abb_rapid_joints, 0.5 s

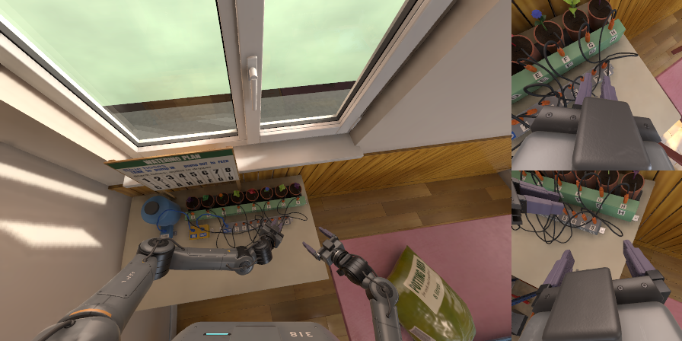R joints -42 7 22 111 -52 -21 -2, 254 -264 185, 54 42 -73, 61 -79 0, 94. L joints 27 14 -105 87 28 -49 50, 317 -105 151, 56 -39 -73, -57 -82 0, 21. Torso joints 766. Base. Head 0 66. Camera 219 0 1016, 41 0 -91, 0 -100 0
T_ROB_R: MoveAbsJ [-41.6,7.0,22.1,110.6,-52.3,-20.8,-2.0], vmax, fine, tool0;
T_ROB_R: g_MoveTo 93.7;
T_ROB_L: MoveAbsJ [27.4,14.4,-105.1,87.2,28.4,-48.9,49.8], vmax, fine, tool0;
T_ROB_L: g_MoveTo 20.7;
Set_torso [766.3];
Set_base [0.0,0.0,0.0];
Set_head [0.0,66.1];

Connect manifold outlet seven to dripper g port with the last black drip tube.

T_ROB_R: MoveAbsJ [-41.6,7.0,22.0,110.6,-52.3,-20.8,-2.0], vmax, fine, tool0;
T_ROB_L: MoveAbsJ [27.7,15.8,-119.1,98.7,52.2,-55.7,37.6], vmax, fine, tool0;
T_ROB_L: g_MoveTo 60.7;
Set_base [0.1,0.1,0.0];
